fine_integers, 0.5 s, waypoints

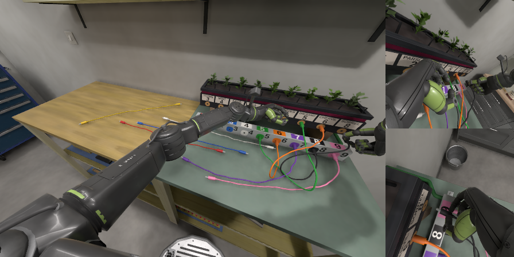R 564 -519 111, 47 41 -78, -21 -81 -55, 2, tips 18 34 106, 18 58 108, 6 45 63, -11 43 56, -22 42 51. L 579 -286 176, -36 -91 -21, -93 37 -1, 9, tips 18 -30 107, 18 -63 107, 6 -44 74, -10 -40 66, -21 -39 60. Base. Camera 105 13 503, 72 15 -68, 20 -98 0
56389,-51875,11102,-25119,4611,-5577,231,1790,3427,10648,1836,5844,10779,639,4472,6294,-1056,4305,5613,-2209,4211,5083,57896,-28595,17646,10410,-15490,8488,877,1778,-2982,10650,1813,-6340,10718,649,-4379,7410,-975,-3996,6626,-2132,-3944,5952,0,0,0

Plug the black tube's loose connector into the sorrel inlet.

59023,-52545,11508,-25126,4234,-5440,0,1843,4121,10288,1932,5318,10533,641,4480,6296,-1078,4333,5605,-2148,4141,5106,57883,-28576,17663,10436,-15479,8530,912,1777,-2965,10673,1812,-6341,10721,647,-4318,7359,-982,-3999,6569,-2110,-3988,5795,18,72,0
